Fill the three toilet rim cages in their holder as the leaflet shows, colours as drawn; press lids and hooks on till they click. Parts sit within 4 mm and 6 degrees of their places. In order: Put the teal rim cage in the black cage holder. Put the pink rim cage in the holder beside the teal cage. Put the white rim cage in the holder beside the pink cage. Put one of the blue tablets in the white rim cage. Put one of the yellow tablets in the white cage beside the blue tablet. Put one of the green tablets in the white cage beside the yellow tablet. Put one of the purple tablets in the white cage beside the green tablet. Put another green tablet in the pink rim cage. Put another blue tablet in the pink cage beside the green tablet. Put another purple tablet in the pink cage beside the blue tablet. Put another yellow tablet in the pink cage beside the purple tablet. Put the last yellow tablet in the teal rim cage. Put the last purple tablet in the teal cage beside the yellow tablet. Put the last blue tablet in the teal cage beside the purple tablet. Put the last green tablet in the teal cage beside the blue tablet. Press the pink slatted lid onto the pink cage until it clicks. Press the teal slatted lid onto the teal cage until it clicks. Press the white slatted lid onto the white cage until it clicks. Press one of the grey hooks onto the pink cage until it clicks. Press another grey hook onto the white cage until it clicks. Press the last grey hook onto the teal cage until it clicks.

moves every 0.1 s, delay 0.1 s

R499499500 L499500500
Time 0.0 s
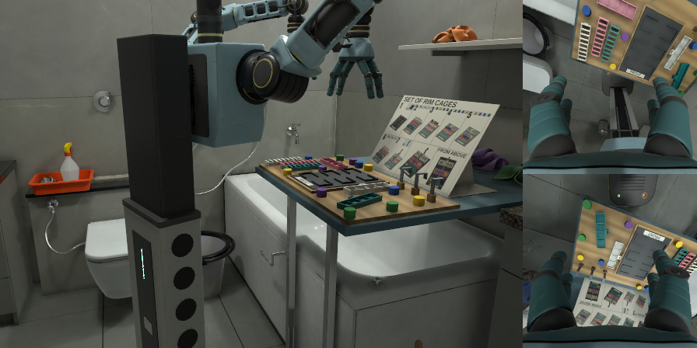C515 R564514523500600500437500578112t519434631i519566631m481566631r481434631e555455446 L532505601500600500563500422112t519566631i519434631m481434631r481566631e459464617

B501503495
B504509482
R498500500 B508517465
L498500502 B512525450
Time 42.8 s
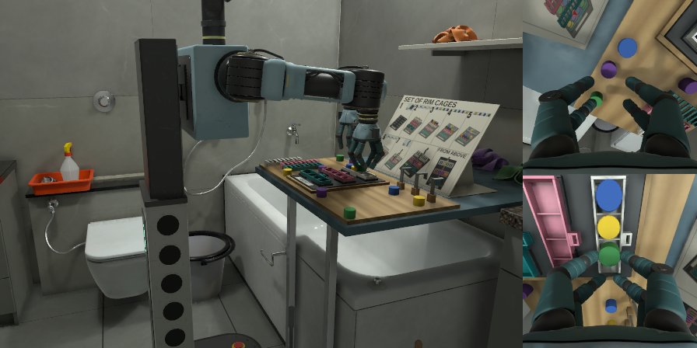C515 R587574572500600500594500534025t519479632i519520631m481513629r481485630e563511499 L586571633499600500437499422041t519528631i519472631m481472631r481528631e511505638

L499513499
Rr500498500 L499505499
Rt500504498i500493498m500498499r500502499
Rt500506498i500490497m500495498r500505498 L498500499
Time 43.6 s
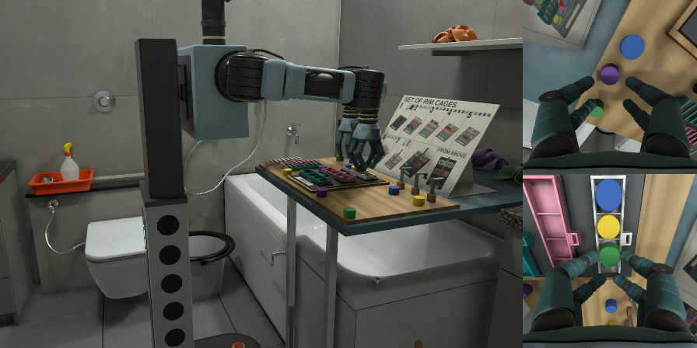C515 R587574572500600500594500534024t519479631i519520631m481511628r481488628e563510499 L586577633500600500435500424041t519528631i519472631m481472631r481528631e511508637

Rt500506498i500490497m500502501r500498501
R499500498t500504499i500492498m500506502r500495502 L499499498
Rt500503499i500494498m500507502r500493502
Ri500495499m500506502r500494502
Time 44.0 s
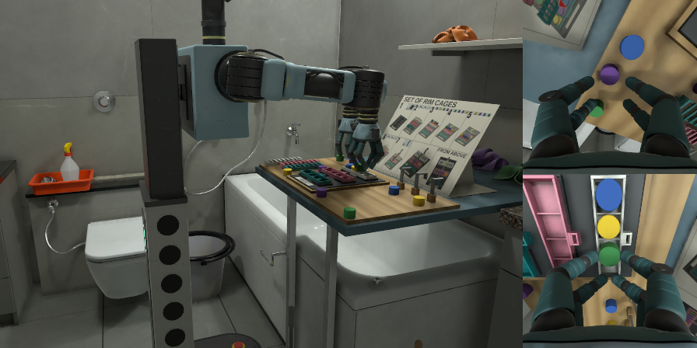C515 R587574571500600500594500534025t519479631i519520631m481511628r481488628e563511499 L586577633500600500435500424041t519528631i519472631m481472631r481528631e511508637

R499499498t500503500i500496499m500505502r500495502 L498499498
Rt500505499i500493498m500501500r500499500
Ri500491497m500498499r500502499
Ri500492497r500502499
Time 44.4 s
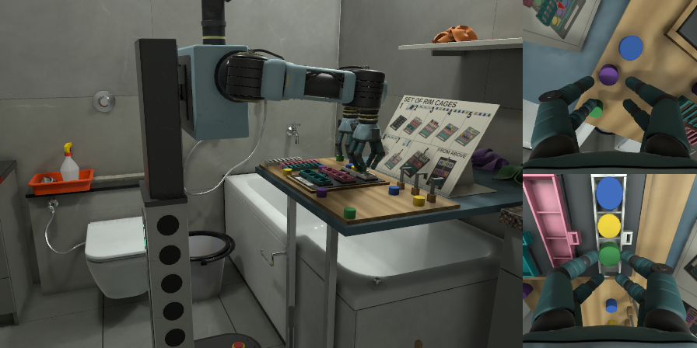C515 R587574571500600500594500534025t519479631i519520631m481516630r481484630e563511499 L586577633500600500435500424041t519528631i519472631m481472631r481528631e511508637

Rt500504499i500494498m500499500r500500501 L499500499
R499501499m500501501r500499501 L499505500500500499500
R499504499 L500510500t500495500i500505500m500505500r500495500
R499507499t500503499r500499500 L499512500
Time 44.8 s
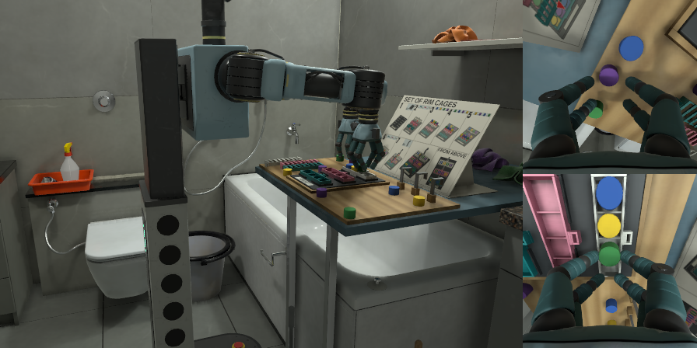C515 R587574571500600500594500534025t519479631i519520631m481514630r481484630e563511499 L586578633500600500435500424041t519528631i519472631m481472631r481528631e511508637

R499509499t500502499i500496499m500501500 L499511499t500495500i500505500m500505500
R499507499t500501500i500499500m500500499 L499507499t500495500i500505500m500505500r500495500
R499505499t500499500i500501500m500501500 Lt500497499i500505499m500504499r500496499
Rt500497500i500503500m500503500r500497500 L499497499t500488496i500517494m500517494r500483494
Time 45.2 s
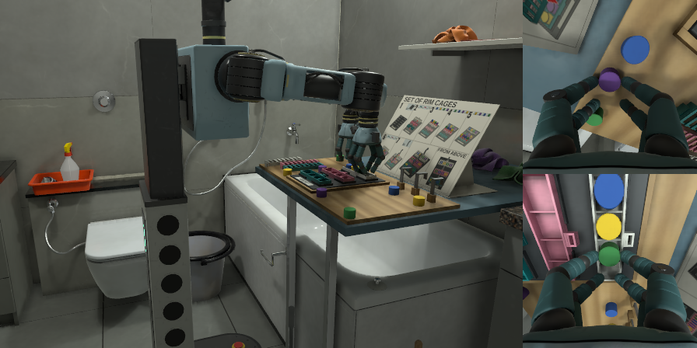C515 R587577571500600500594500534027t519478631i519521631m481515629r481484630e563512499 L587582633500600500435500424028t519522631i519478631m481478631r481522631e511510637

R499499499t500495500i500505500m500505500r500495500 L498492499t500483493i500526489m500525489r500475489e501494499
R500494496500502500500t500493500i500507500m500511501r500490501 L499484497500497500500t500484494i500524490m500521491r500479491
R501489491500506500500t500496500i500505500m500510501r500491501 L499477493500493500500t500485495i500523491m500511496r500489496
R504483480500512500500 L499474485500486500500t500488496i500519493m500504499r500496499
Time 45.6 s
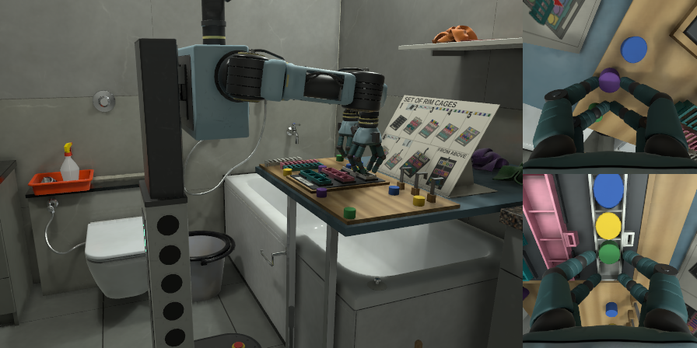C515 R587576571500600500594500533038t519473631i519526631m481522630r481477630e563512499 L587579633500600500437500423023t519519630i519480630m481494625r481506625e511508637

R508480468500519500500m500504501 L499474478500478500500t500490497i500517494m500501500r500499500
R513486452500528500500r500498500 L500481467500466500500t500492498i500514496m500499501r500501501
R517496440500536500500m500502500 L501488458500457500500t500494499i500511497m500497502r500503502
R519504430500543500500m500501500 L501494451500450500500t500495499i500510498m500496502r500505502
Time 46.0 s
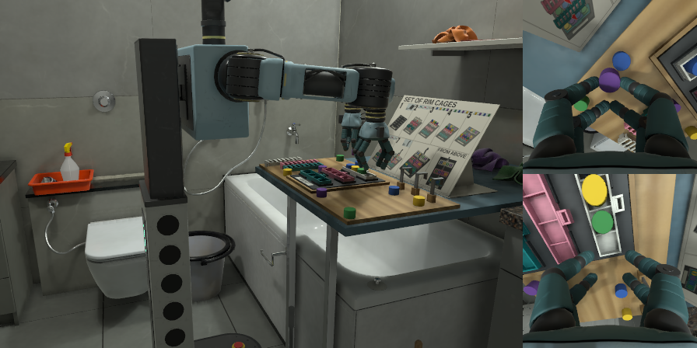C515 R590571559500600500600500509040t519472631i519528631m481527631r481473631e564509489 L587571625501600500462500407024t519520630i519479631m481493627r481507627e511504637

R520507426500546501500e494498442 L501496449500446500500t500496499i500508498m500495502r500506502
R519507428500544501500 L501496447500443500500i500506499m500494502r500506502
R518507435499540501500 L501496447500443500500t500497500i500505499m500494502r500506502
R513505449499531500500 L501496447499443500500t500498500i500504499m500495501
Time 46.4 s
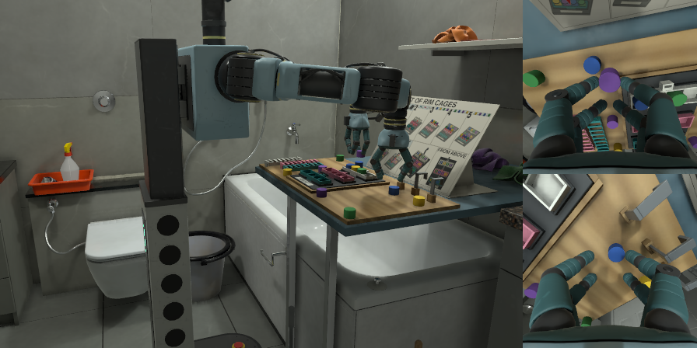C515 R597573534500600501590500457040t519472631i519528631m481528631r481472631e563509468 L588570607500600501526501403025t519520631i519479631m481488629r481513629e515502632

R509504464499522500500 L501496448499443500500
R504501481499513500500 L500496448499442500500
R501500492 L500496448500443500500r500501500e513496467
L500496448500443500500t500497499i500505498
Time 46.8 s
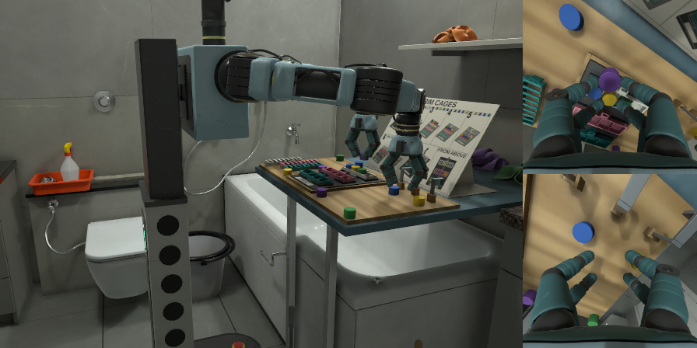C515 R601575523500600500576500436040t519472631i519528631m481528631r481472631e559509459 L588569588500600500581500441026t519521631i519479631m481484630r481516630e520502623

R499499500 L501496448500444499500i500506498m500501500r500499500
L501496451499447499500t500495499i500507498m500502500r500498500
L500497456500452499500t500494499i500509498m500504499r500496499
L500503466499462500500m500504499r500496499
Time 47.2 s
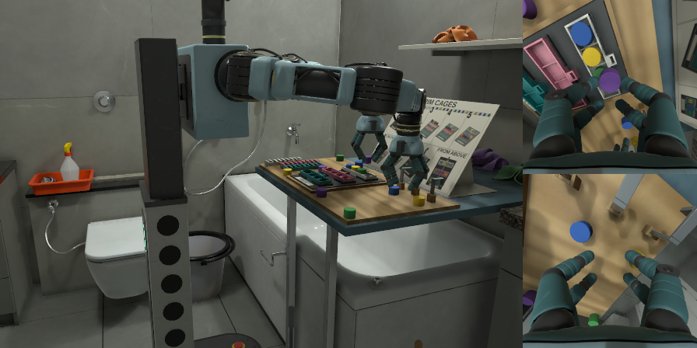C515 R601575522500600500576500435040t519472631i519528631m481528631r481472631e559509459 L589568571500600500600500503025t519520631i519479631m481485630r481516630e524500611

L499510477500473500500i500508498m500502499r500499499
L499515488500485500500t500497499i500506498m500499500r500501500
L498515495i500505499m500497501r500503501
L498511499t500498499i500504499m500496501r500504501
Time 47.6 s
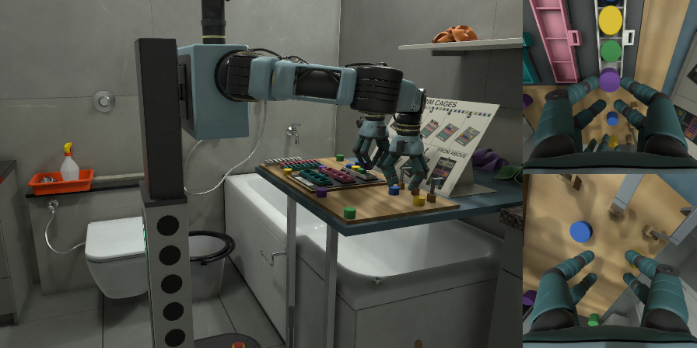C515 R601575522500600500576500435040t519472631i519528631m481528631r481472631e560509459 L589570563499600500595501532025t519520631i519479631m481487629r481514629e525502602

L498506500m500496501
Li500503499r500503501
Li500505499m500499501r500501501
Lt500495499i500508498m500503499r500497499
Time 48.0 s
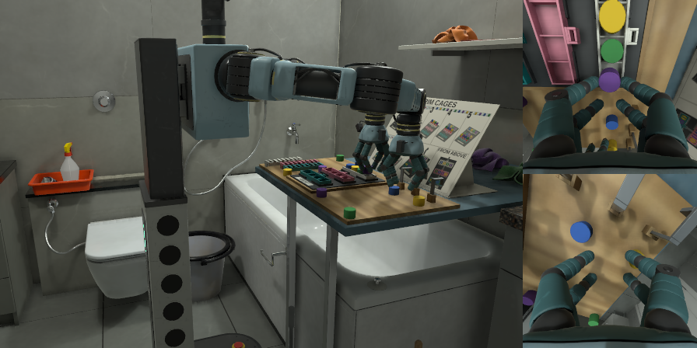C515 R601575522500600500576500435040t519472631i519528631m481528631r481472631e559509459 L589574562499600500594500534026t519520631i519478631m481483630r481517630e525504602

Li500509497m500505498r500495498
Lm500504499
Li500507498m500501500r500499500
Lt500496499i500505499m500499501r500501501
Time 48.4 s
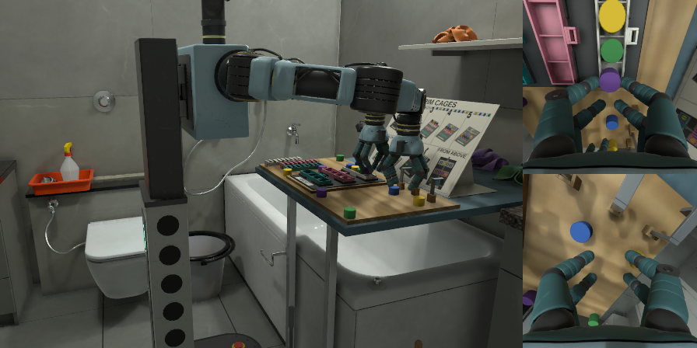C515 R601575522500600500576500435040t519472631i519528631m481528631r481472631e559509459 L589574562500600500594500534025t519520631i519479631m481487629r481514629e525504602

L498499501500499500500t500497499i500504499m500497501r500503501
R499499502 L498499502i500504499m500497501r500503501
Li500504499m500497501r500503501
L498499502t500498500
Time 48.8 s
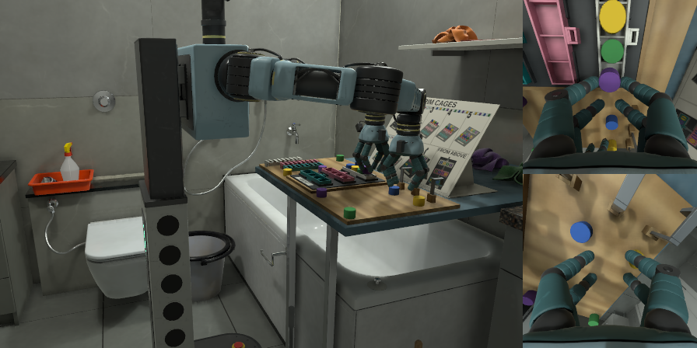C515 R601575522500600500576500435040t519472631i519528631m481528631r481472631e560509459 L589574563499600500594500534026t519520631i519479631m481484630r481516630e525504602

R498499501
hold
Li500504499
Li500503499m500499500r500501500
L499500501
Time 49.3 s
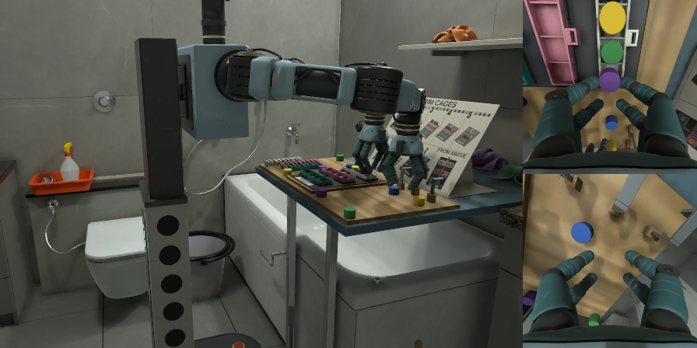C515 R601575523500600500576500435040t519472631i519528631m481528631r481472631e560509459 L589574563499600500594500534026t519521632i519479631m481483631r481517631e525504602

L500501502
L500502502m500499500r500501500
L499505502t500498499
L499507502
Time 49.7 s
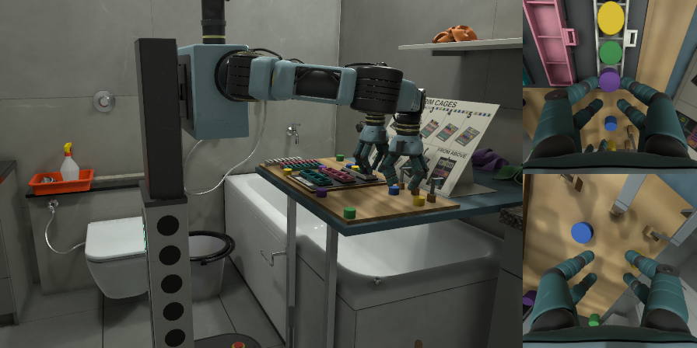C515 R601575523500600500576500435040t519472631i519528631m481528631r481472631e560509459 L590574563499600500594501534026t519521632i519478631m481482631r481518631e525505602

L498508501
L498507501t500499500i500501500
L498505501t500500501i500500501
Lt500502500i500498500m500498500r500502500
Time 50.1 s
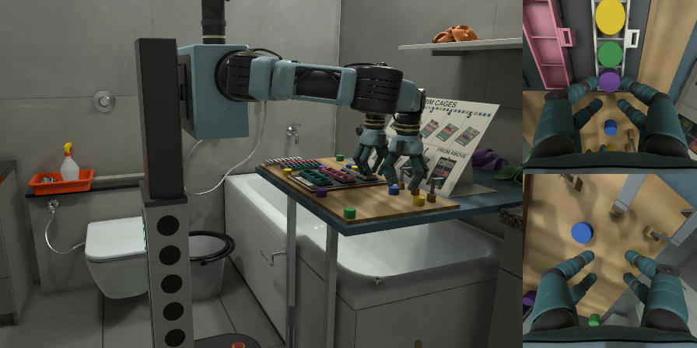C515 R601575523500600500576500435040t519472631i519528631m481528631r481472631e560509459 L590577563499600500594501534026t519521631i519478631m481482631r481519631e525506601

Lt500504500i500496500m500495500r500505500
L498497500t500508499i500492499m500491500r500508500
L498492500i500495499r500507500
L498486505t500503499
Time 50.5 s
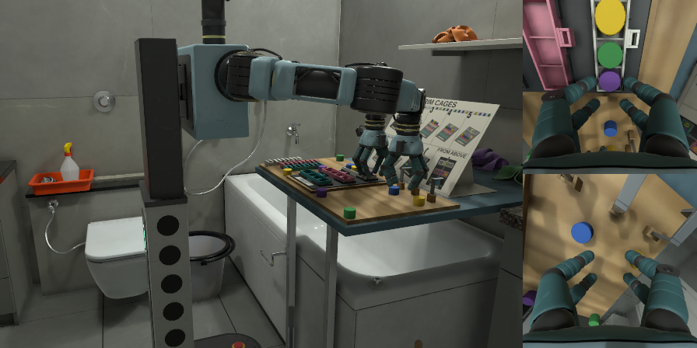C515 R601575523500600500576500435040t519472631i519528631m481528631r481472631e560509459 L590577563499600500594500534038t519527631i519473631m481476631r481524631e525506601

L497483514r500503500
L496485527
L494491543
L492496556
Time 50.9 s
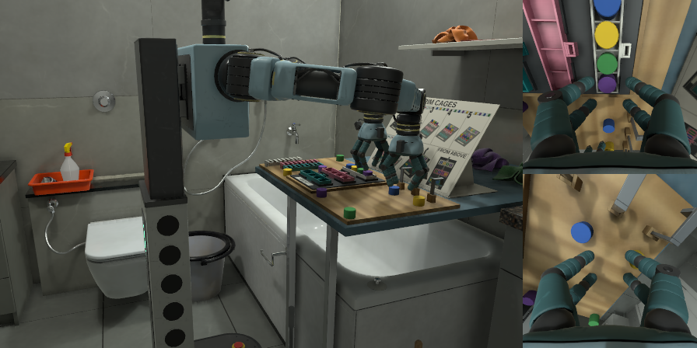C515 R601575523500600500576500435040t519472631i519528631m481528631r481472631e560509459 L589572569500600501594500534040t519528631i519471631m481473631r481528631e525503606

L491499566
L491500570
L491500572
L490500572500501500500
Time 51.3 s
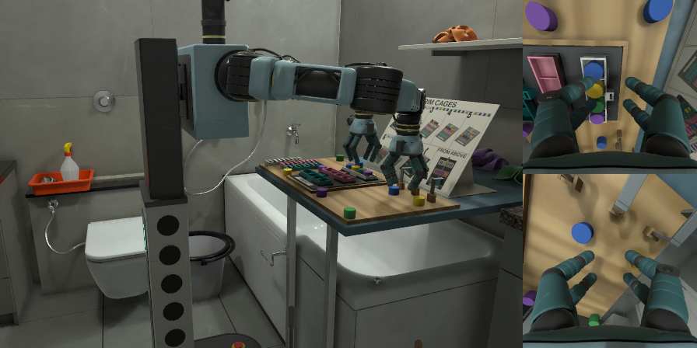C515 R601575523500600500576500435040t519472631i519528631m481528631r481472631e560509459 L588572588500600500594500534040t519528631i519471631m481472631r481528631e520501622

L490500572
L490500572
L491500572
L491501569
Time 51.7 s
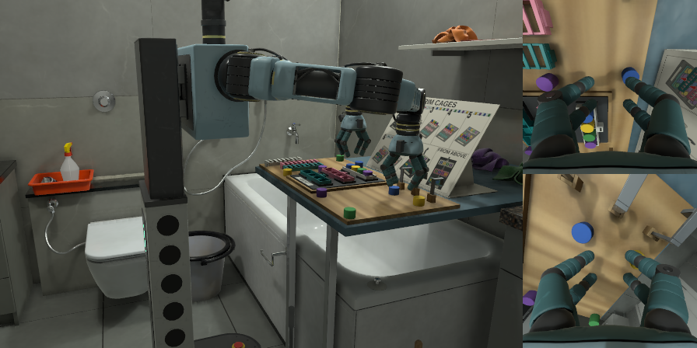C515 R601575523500600500576500435040t519472631i519528631m481528631r481472631e560509459 L585572613500600500594500533040t519528631i519471631m481472631r481528631e513501635

L491501564
L492503553
L494506540
L496509525
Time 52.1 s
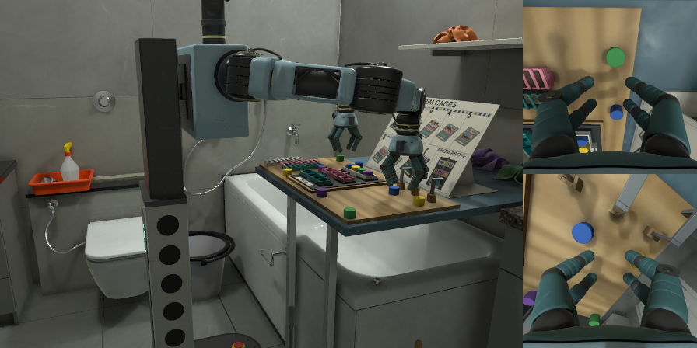C515 R601575523500600500576500435040t519472631i519528631m481528631r481472631e560509459 L582573637500600500594500534040t519528631i519471631m481472631r481528631e507502642

L498510512
L499508504
L499506500
hold
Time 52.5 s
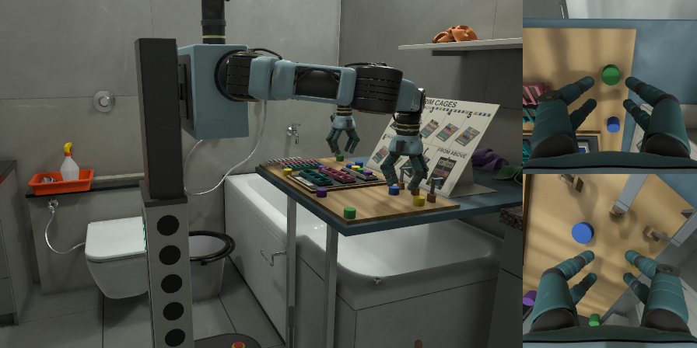C515 R601575523500600500576500435040t519472631i519528631m481528631r481472631e560509459 L582576642500600500594500534040t519528631i519471631m481472631r481528631e507505643

L498501499
hold
hold
hold
hold
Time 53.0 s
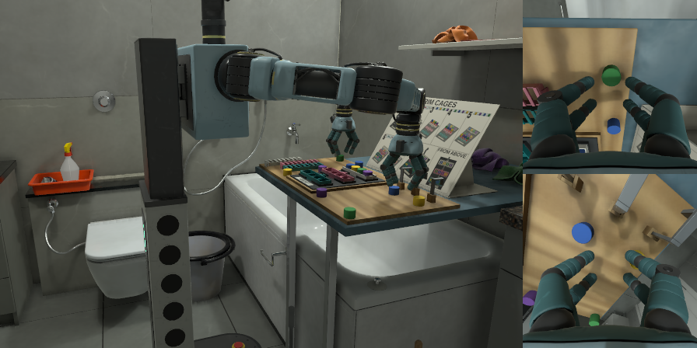C515 R601575523500600500576500435040t519472631i519528631m481528631r481472631e560509459 L582577642500600500594500534040t519528631i519471631m481472631r481528631e507505643

hold
L499499499
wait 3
R497500505 L500506499
R495500511 L501511499t500496500i500504500m500504500r500496500
R491501521 L500514500
R489501528 L499512500t500496500i500504500m500504500r500496500
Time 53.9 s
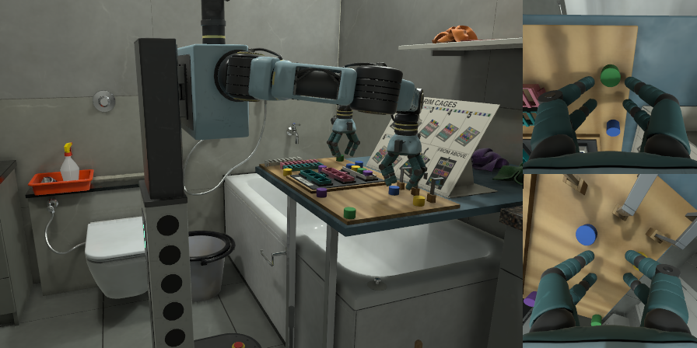C515 R600575525500600500576500435040t519472631i519528631m481528631r481472631e560509460 L583579642500600500594500533037t519526631i519473631m481474631r481527631e508506642

R489502526 L498508500t500496500i500504500m500504500r500496500
R491503520 L498502499i500504500m500504500r500496500
R494504511 L496496492t500496500i500504500m500504500r500496500e501495500
R497503504 L493490482t500500501i500501500m500501500r500499500
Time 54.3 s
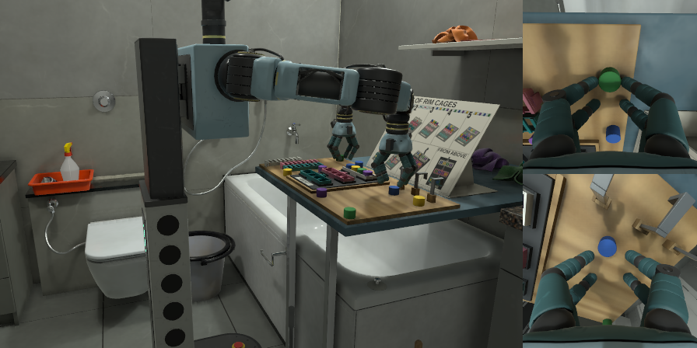C515 R597576533500600499576500435040t519472631i519528631m481528631r481472631e562510466 L583582642500600500594500534029t519522631i519477631m481478631r481523631e508508641

R499503500 L488481467t500491497i500514495m500514495r500486495
R499502499 L483476454t500483493i500527488m500526488r500474488
L479478443t500480491i500530486m500528486r500472486
L477484437t500484494i500525489m500515493r500485493
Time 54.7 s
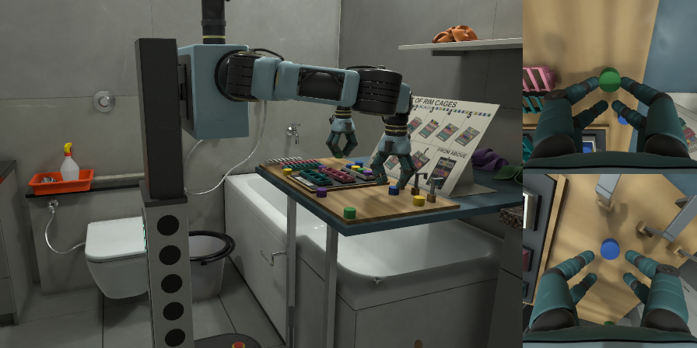C515 R597577534500600500576500435040t519472631i519528631m481528631r481472631e562510467 L580577632500600501594499534024t519519630i519480630m481490627r481510627e506502644

L477488433t500486495i500523491m500507497r500493497
L477490432t500488496i500520493m500504499r500496499
L477491432t500490497i500517495m500502500r500498500
L477492433t500492498i500515496m500500501r500500501e514492484
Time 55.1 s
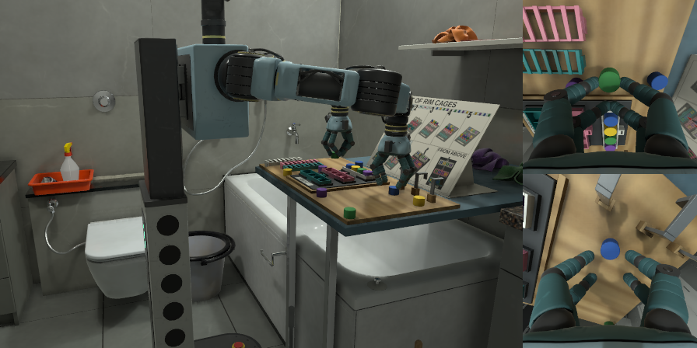C515 R597577534500600500576500435040t519472631i519528631m481528631r481472631e562510467 L571572608501600501594499534024t519519630i519479630m481494626r481507626e505498644

L478492436t500493498i500513496m500499501r500501501e515490481
L479494442t500494499i500512497m500497501r500502501e515494481
L483498455t500495499i500509497m500496501r500504501e513497483
L488504469t500496499i500507498m500495502r500505502e510501487
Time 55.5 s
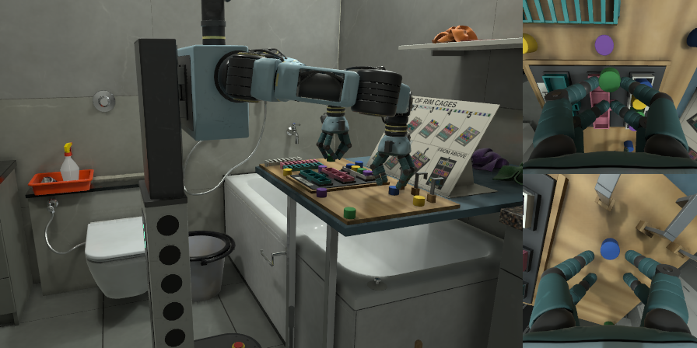C515 R597577534500600500576500435040t519472631i519528631m481528631r481472631e562511467 L564570586500600501594499534024t519520630i519479631m481492627r481508627e510495638

L493508483t500496499i500506498m500494502r500506502e506505493
L496509493t500497500i500505499r500505502e503506497
L498507498i500506499r500503501
L499505500t500495499i500508498m500501500r500499500
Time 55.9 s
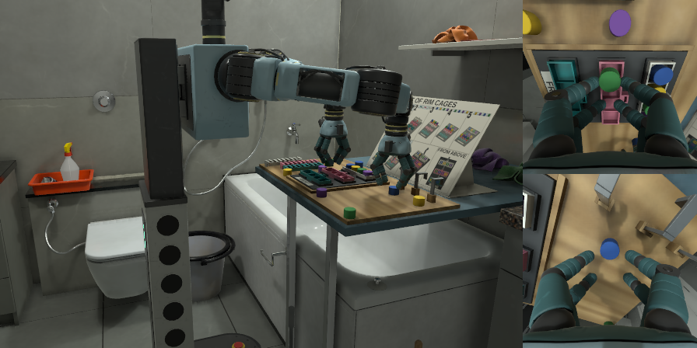C515 R597577534500600500576500435040t519472631i519528631m481528631r481472631e562510467 L562572580500600500594500534025t519520631i519479631m481487629r481513629e512496635

L499502500i500507498m500501500r500499500
Lt500496498i500505498m500499500r500501500
Lt500497499i500504499m500497501r500503501
Lt500498500i500504499r500504501
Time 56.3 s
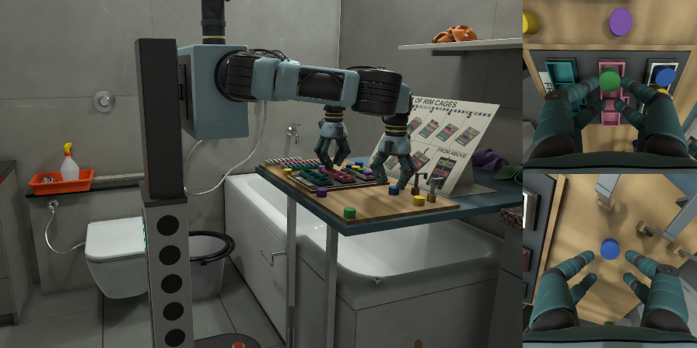C515 R597577534500600500576500435040t519472631i519528631m481528631r481472631e562510467 L562574580500600500594500534025t519520631i519479631m481486629r481514629e513496635

Lt500497499i500507498m500500501r500501500
Lt500495499i500509498m500503499r500497499
Li500508498m500503499
hold
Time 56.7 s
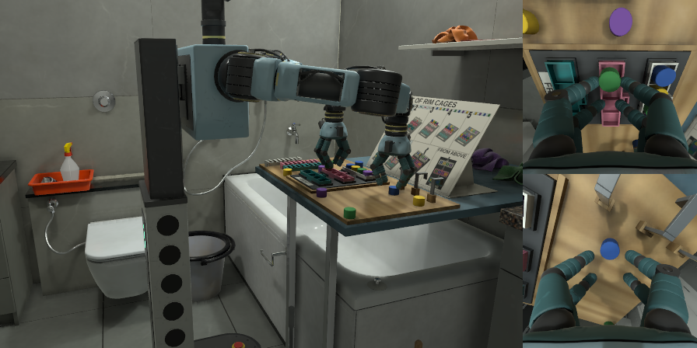C515 R597577534500600500576500435040t519472631i519528631m481528631r481472631e562510467 L562574580500600500594500534025t519520631i519479631m481486630r481515629e513496635

L500500500i500507498r500499500
L501501501t500496499i500505499m500498501r500502501
L501504501t500497499i500504499m500497501r500503501
R499501500 L500506501r500503501
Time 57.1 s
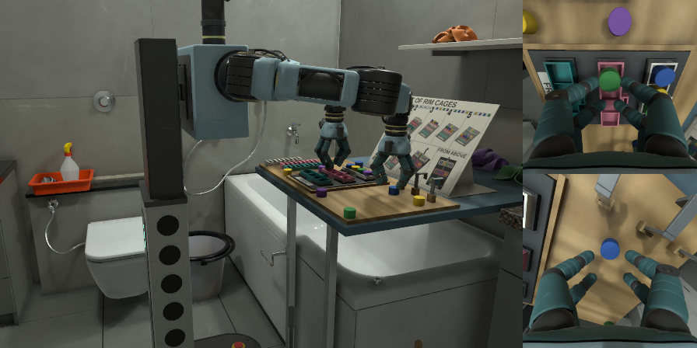C515 R597577534500600500576500435040t519472631i519528631m481528631r481472631e562510467 L562574580500600500594500534025t519520631i519479631m481486629r481514629e513496635

R499506500 L499508500t500498500i500503500m500497501r500503501
R499511500t500505500i500494500m500495500r500505500 L499508500t500499500i500502500
R499512500 L499507500i500501500m500501500r500499500
R499511500501499499500t500505500 Lt500501500i500499500m500500499r500500499
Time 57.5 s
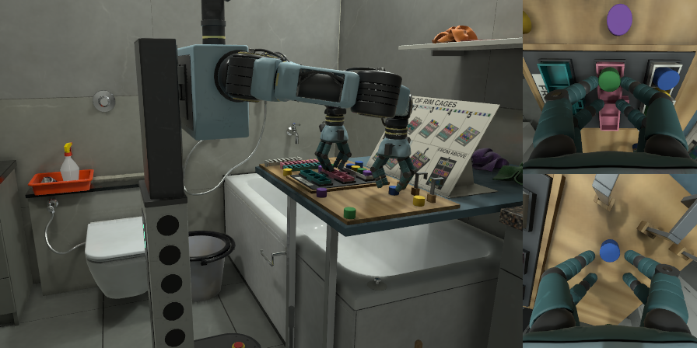C515 R597579534500600500576500435039t519473631i519527631m481527631r481473631e562511467 L562576580500600500594500534026t519520631i519478632m481484630r481517630e513498634

Rt500505500i500495500m500495500r500505500 Lt500503500i500497500m500498500r500502500
R498502501500499500500t500503499i500495498m500496499r500504499 Lt500505500i500495500m500495500r500505500
R493496506500495500500t500511496i500483494m500484495r500516495 L498495502499500500500t500507500i500494500m500490501r500510501
R487490513500490500500t500518493i500472488m500474489r500526489 L497489505498500499500t500505500i500496500m500490501r500509501
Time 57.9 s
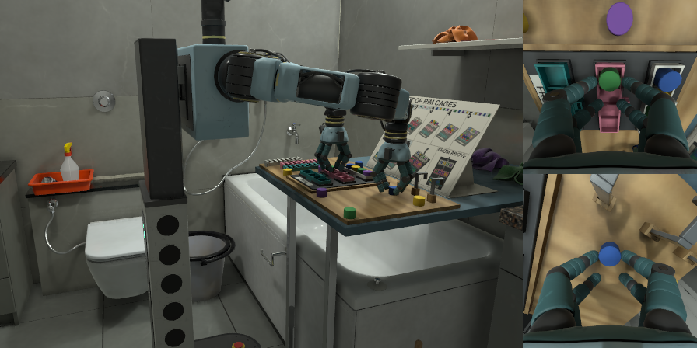C515 R597582534500600500577500436027t519478631i519522631m481521631r481479631e562512467 L563577580500600500594500534032t519523631i519475632m481482630r481518630e513498634

R478480525500481500500t500518493i500472487m500476489r500524489 L496484511495500498500r500507501
R470473536500473500500t500517494i500473489m500486494r500514494 L494483518493500497500i500500499
R463474544500466500500t500511497i500482494m500499500r500501500 L491488527489500496500m500498500
R458480549500462500500t500509498i500486496m500502502r500498502 L489495534486500495500
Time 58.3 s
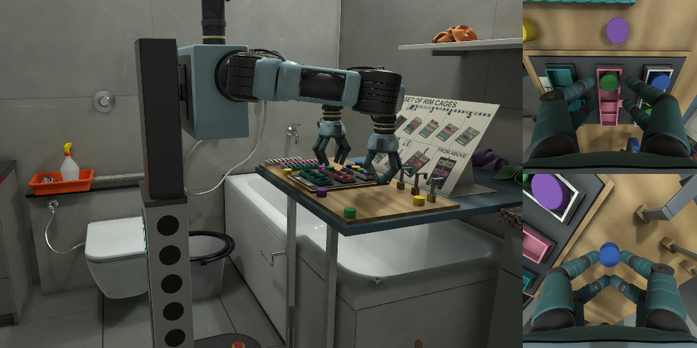C515 R589575543500600500590500456023t519480630i519520631m481506626r481494626e563511470 L562572584502600494594500534040t519528631i519472631m481473631r481527631e509497639

R456484552500461500500t500508498i500487496m500503502r500497502 L487500539483500494500m500499500r500501500
R456487551500461500500t500507499i500488497m500504502r500496502 L487502541482500494500
R459488548500463500500t500505499i500491498m500506502r500494502 L488501539483500494500
R463491542500466500500t500504499i500493498m500507502r500493502 L489501536485500494500
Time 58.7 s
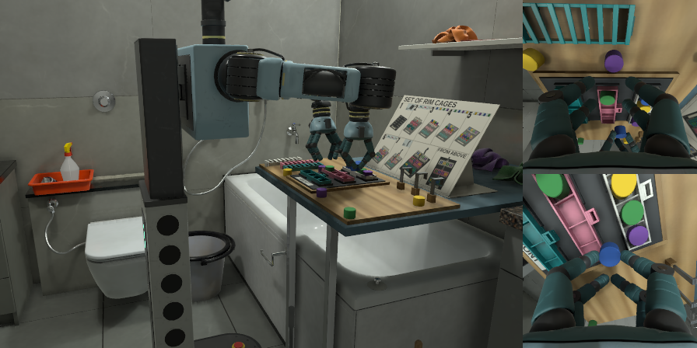C515 R575570561500600500600500501025t519480631i519520631m481509628r481491628e565509483 L558572597509596474594500533040t519528631i519472631m481472631r481528631e494500653

R471498532500474500500t500503499i500494498m500506502r500494502 L491501527488500496500
R479506522500482501500i500495498m500505501r500495501 L494501519492500497500
R489512511501490501500t500502500i500495499m500504501r500496501
R495514504t500504499i500494498m500501500r500499500 L498500503498500499500
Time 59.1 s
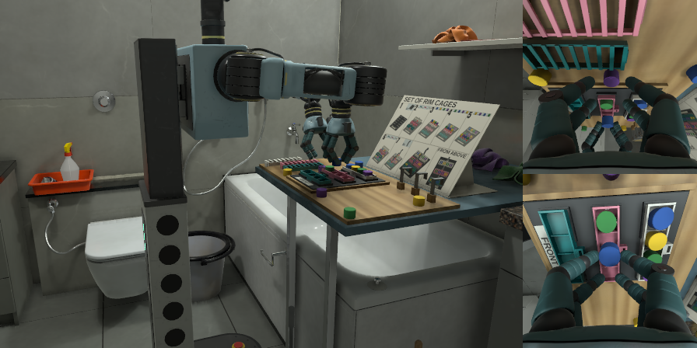C515 R565570572500600499595500531026t519479631i519521631m481516630r481484630e564508495 L555573607514591461594500533040t519528631i519472631m481472631r481528631e481504660

R498511500
R499507499
hold
hold
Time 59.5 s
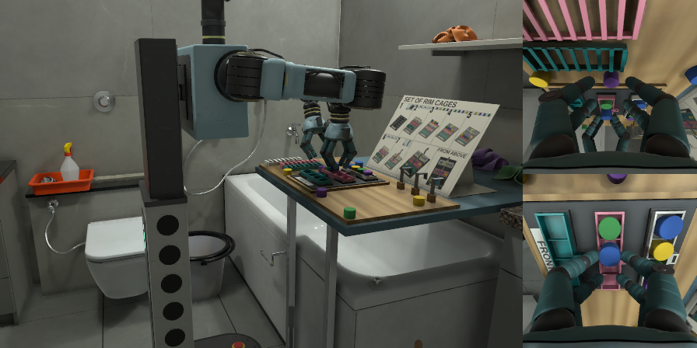C515 R565574573499600500594501533026t519479631i519521631m481517630r481483630e563511497 L555573607514591460594500533040t519528631i519472631m481472631r481528631e480505660

hold
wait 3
R500499497 L500499498
hold
hold
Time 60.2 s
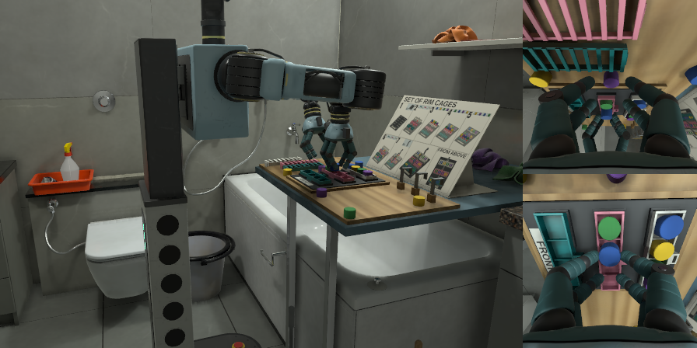C515 R565574573499600500594500533026t519479631i519521631m481517630r481483630e563511497 L555573607514591460594500533040t519528631i519472631m481472631r481528631e480504660

hold
hold
R500502499
R500504499
R499507498
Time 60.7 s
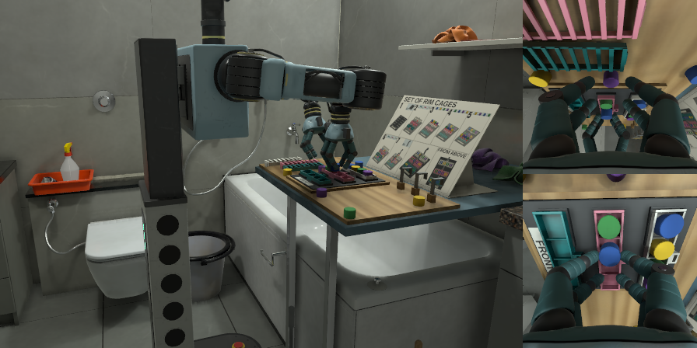C515 R565574573499600500594500533026t519479631i519521631m481517630r481483630e563511496 L555573607514591460594500533040t519528631i519472631m481472631r481528631e480504660

R499509498t500503499i500495499
R499508498t500501500i500498500
R499505499t500499500i500501500m500501500r500499500
R499502499t500497500i500503500m500504500r500496500
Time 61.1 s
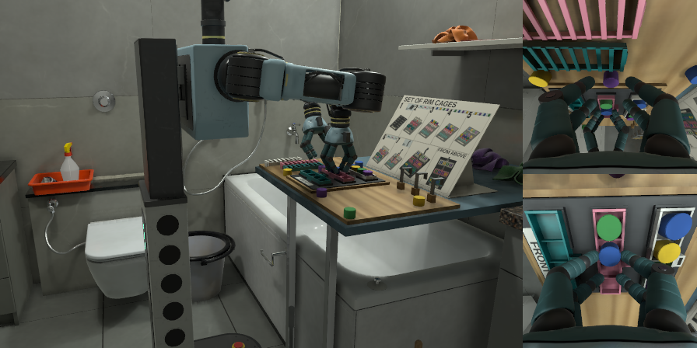C515 R565577572499600500594501533027t519479631i519521631m481517630r481483630e563512496 L555573607514591460594500533040t519528631i519472631m481472631r481528631e480504660

R500500499t500495500i500505500m500506500r500494500 L500500497
R502494496t500493500i500506500m500509501r500491501 L503500489
R505489492500501500500t500496500m500508501r500492501 L506501481
R510487483500504500500 L507502476
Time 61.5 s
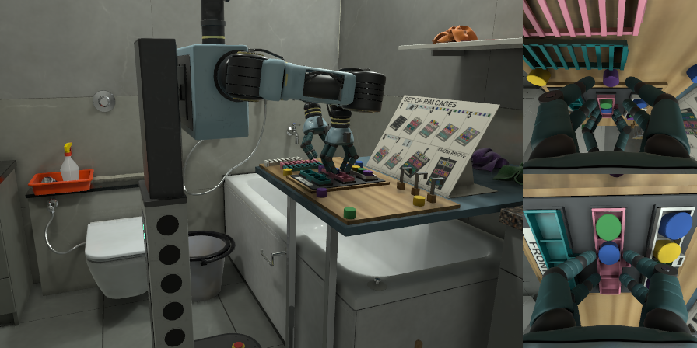C515 R565577572499600500594500533036t519474631i519526631m481522630r481478630e563512496 L556573606514591460594500533040t519528631i519472631m481472631r481528631e481505660

R517489472500506500500 L507504477
R526493459500509500500 L505504484e514498494
R533495449500512500500m500501500r500499500 L502503491e509497496
R539496441500514500500e499493451 L500502496e505500498
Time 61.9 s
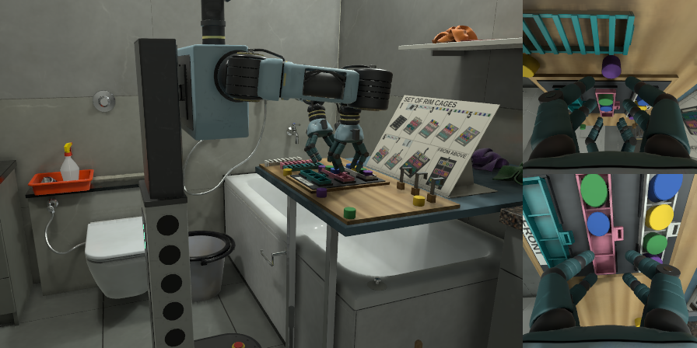C515 R571573564500600500596500527040t519472631i519528631m481527631r481473631e564510488 L558574599514591460594500533040t519528631i519472631m481472631r481528631e486505658

R541496437499515500500 L499502498
R543497435499515500500
R543497434499515500500
R544497434499515500500
